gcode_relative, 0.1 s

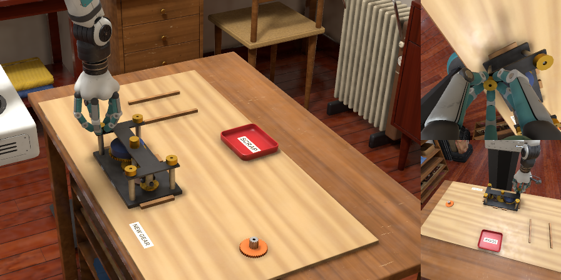R 378 188 868, 0 0 -100, 15 -99 0, 24, tips 0 -21 147, 19 -6 147, 11 15 147, -12 17 147, -20 -7 147. Base. Camera -70 -1248 1748, 39 75 -53, 89 -46 1

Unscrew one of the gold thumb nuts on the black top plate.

G91 G1 X0.1 Y0.3 Z-0.4 A0.0 B0.0 C10.5 S8.2
M100 (thumb) 0.0 3.9 -1.3
M100 (index) -5.5 1.7 -1.8
M100 (middle) -0.9 -1.9 -1.7
M100 (ring) 2.8 -4.0 -1.8
M100 (little) 5.3 1.4 -1.9
